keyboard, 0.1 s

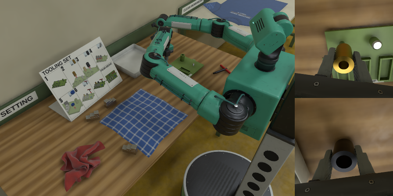R 94 990 1545, 0 100 0, 64 0 77, 40. L 91 929 1278, -1 100 1, 83 0 56, 32. Base. Camera 1023, 0 69 72, 100 1 0

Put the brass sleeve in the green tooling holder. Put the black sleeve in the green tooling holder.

R> x10 L> x32
